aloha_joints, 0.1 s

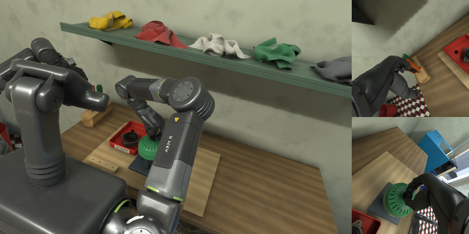R joints 135 0 -117 85 118 -106 159, 455 -36 181, 1 0 -100, 1 -100 0, 19, tips 15 30 124, 23 63 125, 6 65 125, -10 42 56, -22 42 51. L joints 106 71 -66 103 80 -89 31, 501 378 254, 0 0 -100, -100 0 0, 69, tips 15 -5 124, 21 -89 125, 5 -89 125, -12 -89 122, -27 -91 109. Torso joints 199. Base. Camera -126 -300 711, 79 24 -56, 36 -93 11
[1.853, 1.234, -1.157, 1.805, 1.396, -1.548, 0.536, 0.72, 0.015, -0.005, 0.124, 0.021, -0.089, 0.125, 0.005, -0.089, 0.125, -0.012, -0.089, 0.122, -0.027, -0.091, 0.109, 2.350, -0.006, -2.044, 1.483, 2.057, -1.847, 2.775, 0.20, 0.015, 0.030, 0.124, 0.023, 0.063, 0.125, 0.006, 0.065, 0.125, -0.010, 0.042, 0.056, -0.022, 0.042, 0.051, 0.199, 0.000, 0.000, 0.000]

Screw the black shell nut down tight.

[1.852, 1.235, -1.158, 1.806, 1.396, -1.547, 0.537, 0.73, 0.014, -0.004, 0.124, 0.021, -0.089, 0.125, 0.005, -0.089, 0.125, -0.012, -0.090, 0.122, -0.028, -0.091, 0.109, 2.324, -0.051, -2.120, 1.321, 2.259, -1.909, 3.003, 0.04, 0.016, 0.047, 0.118, 0.023, 0.056, 0.123, 0.006, 0.057, 0.122, -0.011, 0.043, 0.056, -0.021, 0.042, 0.051, 0.200, 0.000, 0.000, 0.000]
